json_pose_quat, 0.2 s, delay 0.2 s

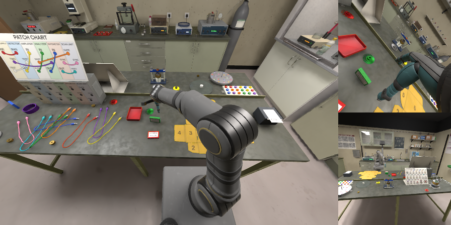R 495 228 193, 5 0 -100, 99 11 5, 81, tips 13 -15 101, 17 93 103, 3 94 103. Base. Head 0 50. Camera 16 162 688, 64 0 -77, 0 -100 0
{"arm": {"position": [0.495, 0.228, 0.193], "rotation": [0.019, 0.668, 0.744, 0.017], "gripper": 0.081, "thumb": [0.013, -0.015, 0.101], "index": [0.017, 0.093, 0.103], "middle": [0.003, 0.094, 0.103]}, "base": [0.000, 0.000, 0.000], "head": [0.002, 0.872]}

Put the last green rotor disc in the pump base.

{"arm": {"position": [0.496, 0.227, 0.193], "rotation": [0.018, 0.668, 0.744, 0.018], "gripper": 0.080, "index": [0.018, 0.093, 0.102], "middle": [0.003, 0.093, 0.103]}, "base": [0.004, 0.032, 0.002]}
